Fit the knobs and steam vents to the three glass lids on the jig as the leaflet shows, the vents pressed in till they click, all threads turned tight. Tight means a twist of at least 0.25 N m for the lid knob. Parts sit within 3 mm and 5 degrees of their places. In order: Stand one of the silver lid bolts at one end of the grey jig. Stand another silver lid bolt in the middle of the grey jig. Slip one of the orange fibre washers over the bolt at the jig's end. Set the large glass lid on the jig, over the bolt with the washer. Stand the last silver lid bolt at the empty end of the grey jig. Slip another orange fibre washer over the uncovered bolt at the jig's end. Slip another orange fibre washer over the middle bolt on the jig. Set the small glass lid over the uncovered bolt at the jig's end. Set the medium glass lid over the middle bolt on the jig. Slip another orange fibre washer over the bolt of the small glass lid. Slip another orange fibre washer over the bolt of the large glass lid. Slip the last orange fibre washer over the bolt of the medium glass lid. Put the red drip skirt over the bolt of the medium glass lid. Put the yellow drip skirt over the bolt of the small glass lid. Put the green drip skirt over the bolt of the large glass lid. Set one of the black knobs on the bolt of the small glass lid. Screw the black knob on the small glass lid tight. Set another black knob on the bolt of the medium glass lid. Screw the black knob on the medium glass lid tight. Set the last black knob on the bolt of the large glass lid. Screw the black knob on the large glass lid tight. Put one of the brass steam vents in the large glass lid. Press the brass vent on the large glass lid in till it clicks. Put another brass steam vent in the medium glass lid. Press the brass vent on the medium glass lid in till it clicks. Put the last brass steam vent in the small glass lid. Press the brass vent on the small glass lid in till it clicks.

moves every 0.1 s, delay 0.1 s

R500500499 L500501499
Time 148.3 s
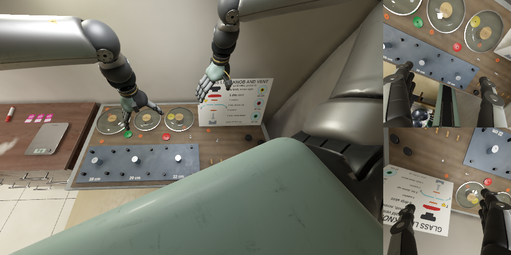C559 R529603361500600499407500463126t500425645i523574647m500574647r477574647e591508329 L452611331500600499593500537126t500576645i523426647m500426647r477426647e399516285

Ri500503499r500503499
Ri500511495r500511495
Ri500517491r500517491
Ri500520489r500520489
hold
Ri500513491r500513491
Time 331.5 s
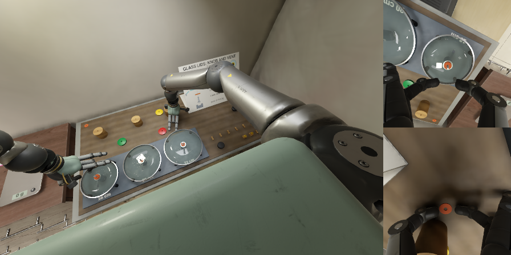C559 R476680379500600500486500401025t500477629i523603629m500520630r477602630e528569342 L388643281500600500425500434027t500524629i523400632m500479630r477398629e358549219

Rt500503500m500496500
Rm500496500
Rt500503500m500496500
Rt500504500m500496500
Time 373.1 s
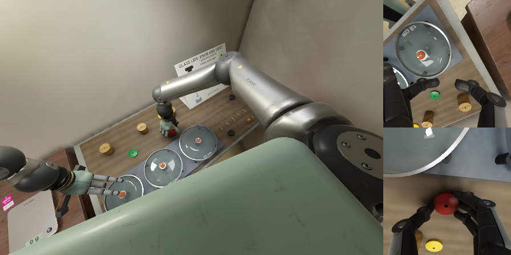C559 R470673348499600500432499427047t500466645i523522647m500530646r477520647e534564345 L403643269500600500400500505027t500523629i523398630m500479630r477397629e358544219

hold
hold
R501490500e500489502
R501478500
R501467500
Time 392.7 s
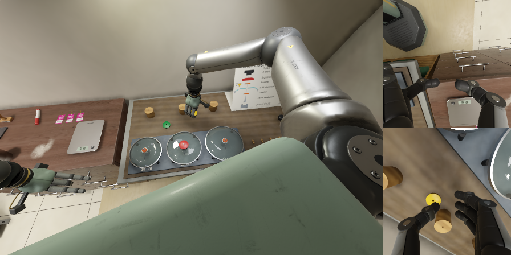C559 R507656374500600500446500416033t500474645i523525647m500525647r477525647e566550348 L368643271500600500400500505027t500523629i523398630m500479630r477397629e359547203

R499522525500491500500t500489500i500511500m500511500r500511500
R495521526500493500500t500492500
R493519523501495500500
R496516515501497500500
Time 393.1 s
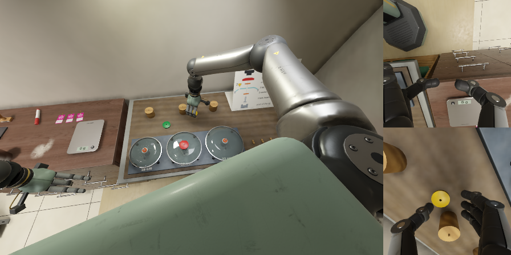C559 R507664383500600499458499409055t500463645i523536647m500536647r477536647e561554348 L368643271500600500400500505027t500523629i523398630m500479630r477397629e359547203

R499512506
R501507500
hold
R500501499
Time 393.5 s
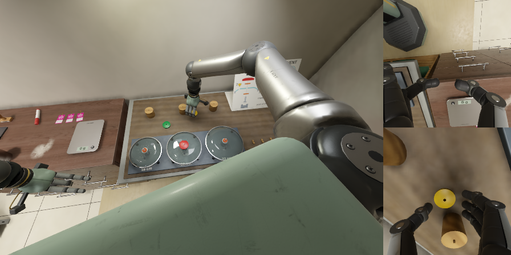C559 R506670387500600500460500408058t500461645i523537647m500537647r477537647e556558348 L368643271500600500400500505027t500523629i523398630m500479630r477397629e359547203

hold
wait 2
R502504500
R503508501
R502510502
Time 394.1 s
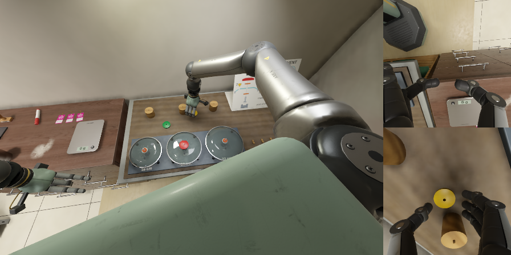C559 R506670387500600500460500408058t500461645i523537647m500537647r477538647e556558348 L368643271500600500400500505027t500523629i523398630m500479630r477397629e359547203

R502509501
R502506500
hold
hold
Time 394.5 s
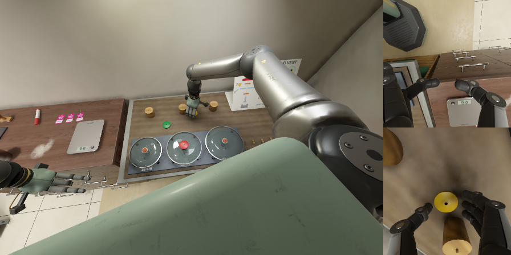C559 R506674387500600500460500408058t500461645i523537647m500537647r477538647e555561348 L368643271500600500400500505027t500523629i523398630m500479630r477397629e359547203

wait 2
R501502500
R501504500
R501505499
R501505499
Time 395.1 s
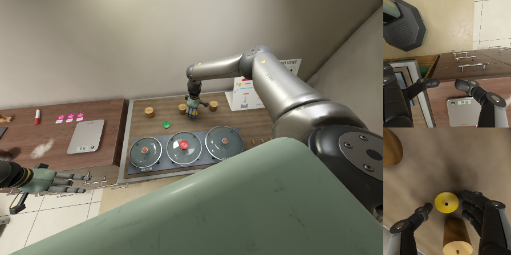C559 R506674388500600500460500408058t500461645i523537647m500537647r477538647e554561348 L368643271500600500400500505027t500523629i523398630m500479630r477397629e359547203

R501504499
R501503500
R501503500
hold
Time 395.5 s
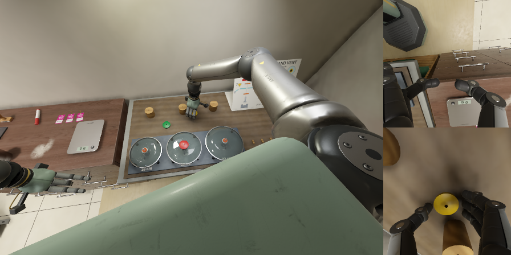C559 R506676388500600500460500408058t500461645i523538647m500537647r477538647e554562348 L368643271500600500400500505027t500523629i523398630m500479630r477397629e359547203

hold
hold
R501502499500500500500
Rt500502500i500498500m500498500r500498500
Rt500505500i500495500m500495500r500495500
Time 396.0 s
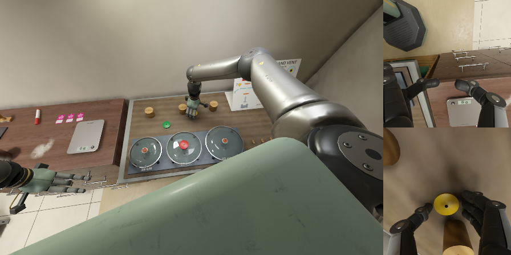C559 R506676388500600499460499408058t500461645i523538647m500537647r477537647e553562348 L368643271500600500400500505027t500523629i523398630m500479630r477397629e359547204

hold
Rt500505500i500495500m500495500r500495500
Rt500505500i500495500m500495500r500495500
Rt500505500i500495500m500495500r500495500
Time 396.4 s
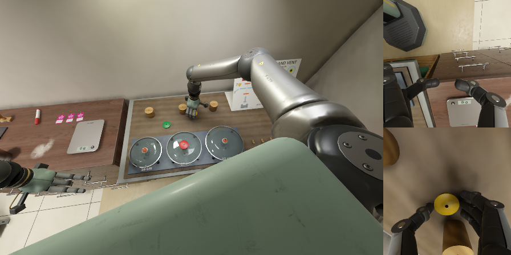C559 R506676388500600499460499408051t500465645i523534647m500533647r477534647e554562348 L368643271500600500400500505027t500523629i523398630m500479630r477397629e359547204

Rt500501500i500495500m500499500r500495500
Ri500495500m500501500r500495500
Ri500495500r500494500
Ri500495500r500494500
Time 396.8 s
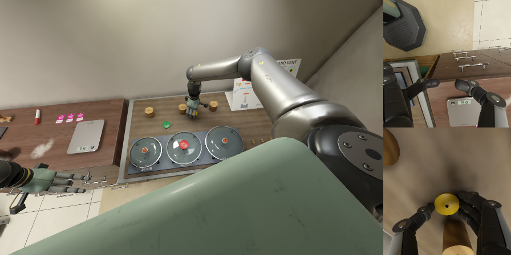C559 R506676388500600499460499408049t500466645i523530647m500532647r477529647e554562348 L368643271500600500400500505027t500523629i523398630m500479630r477397629e359547204

Ri500495500r500494500
Ri500495500r500494500
Ri500495500r500494500
Ri500495500r500494500
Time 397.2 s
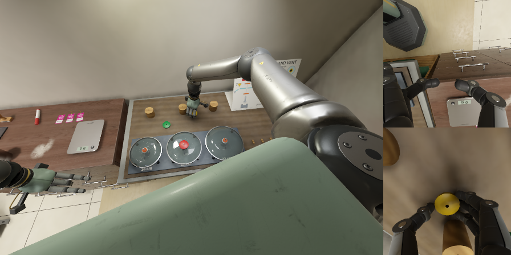C559 R506676388500600499460499408049t500466645i523525647m500533647r477523647e554562348 L368643271500600500400500505027t500523629i523398630m500479630r477397629e359547204

Ri500495500r500499500
R502502500500500500500i500498500
Rt500505499m500498499r500498499
Rt500506499m500497500r500496499
R501502500
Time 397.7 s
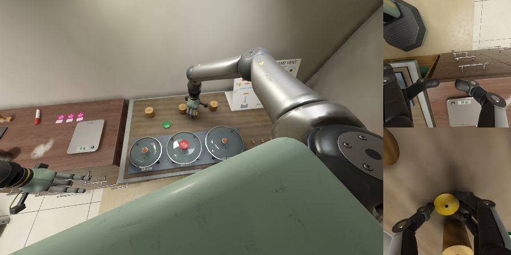C559 R506676388500600499460499408049t500466645i523522647m500532646r477521647e554562348 L368643271500600500400500505027t500523629i523398630m500479630r477397629e359547203

Ri500498499m500498500
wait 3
R501500499
R501498499
R501496500
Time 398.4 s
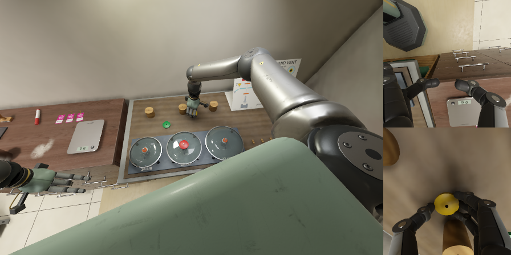C559 R506676387500600499460499408048t500466645i523522646m500531647r477521647e554562348 L368643271500600500400500505027t500523629i523398630m500479630r477397629e359547203

R501494500
R501494499
R501496499
R501498499
